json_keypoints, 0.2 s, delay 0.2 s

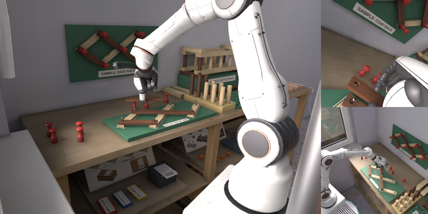R 672 -189 85, -1 -9 -100, 69 -73 6, 11, tips 24 43 153, 26 89 156, 9 64 89, -14 60 80, -31 59 72. Base. Camera -71 601 444, 59 -74 -34, -77 -63 3
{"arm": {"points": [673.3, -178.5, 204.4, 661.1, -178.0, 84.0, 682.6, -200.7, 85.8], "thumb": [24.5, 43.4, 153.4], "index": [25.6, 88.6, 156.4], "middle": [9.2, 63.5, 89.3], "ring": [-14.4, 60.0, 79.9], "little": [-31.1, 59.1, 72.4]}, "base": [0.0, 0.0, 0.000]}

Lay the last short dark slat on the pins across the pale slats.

{"arm": {"points": [639.6, -280.6, 204.9, 632.8, -279.7, 84.7, 646.4, -294.3, 85.5], "thumb": [26.4, 63.6, 145.0], "index": [28.7, 68.0, 145.7], "middle": [9.3, 63.0, 89.6], "ring": [-14.3, 59.8, 79.9], "little": [-30.4, 59.0, 72.3]}, "base": [-0.1, -0.1, 0.000]}
